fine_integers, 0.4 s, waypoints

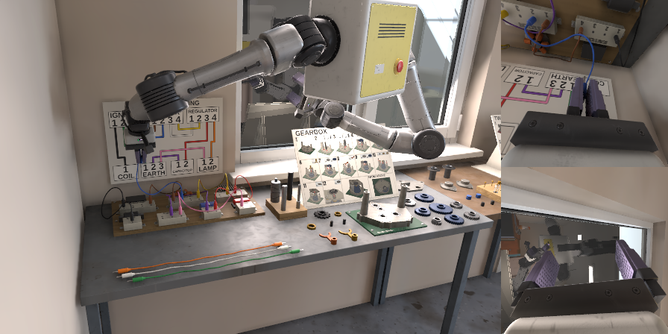R 283 -63 1185, 85 20 48, -52 38 76, 94. L 531 431 963, 24 -12 -96, 44 90 -1, 9. Base. Camera -616 1082 1411, 65 -67 -35, -71 -70 3
28271,-6342,118488,4605,10438,11524,9400,53076,43062,96329,6453,28027,-979,887,0,0,0

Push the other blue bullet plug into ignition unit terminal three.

28262,-6343,118491,4519,10552,11571,9400,50856,45233,86059,5843,25382,-1727,47,2,-7,1
